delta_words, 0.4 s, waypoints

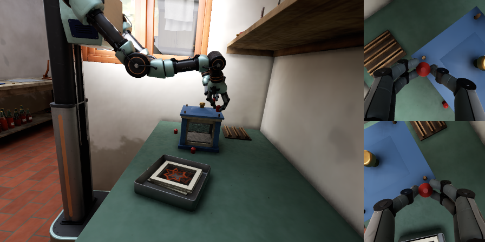R 192 184 913, 23 89 39, 86 0 -51, 16, tips 0 -17 145, 12 17 146, -12 17 146. L 203 185 1132, 32 89 -32, -71 0 -70, 17, tips 0 17 145, 12 -17 146, -12 -17 146. Base. Camera 437, 2 28 96, 100 -7 0

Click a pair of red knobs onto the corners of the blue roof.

R right 8 down 8 away 13 tipaway 0 close 15t500510496i500491497m500493497 L right 11 down 7 near 11 tipaway 0 close 15t500491497i500507498m500507498 B500500500
